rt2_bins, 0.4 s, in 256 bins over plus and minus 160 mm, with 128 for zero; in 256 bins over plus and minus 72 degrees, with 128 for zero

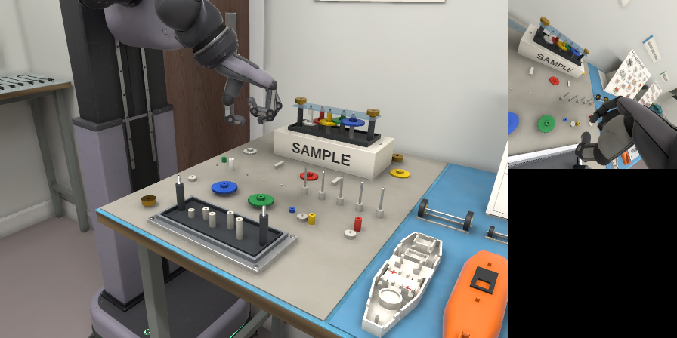R 469 -181 158, -1 0 -100, 68 73 0, 11, tips 14 21 91, 15 53 91, 5 37 62, -9 34 55. Base. Camera 822 -649 342, -55 73 -40, 80 60 0

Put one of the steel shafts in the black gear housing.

0 139 172 98 128 127 157 255 129 134 125 129 121 125 128 128 127 128 128 127 128 128 128
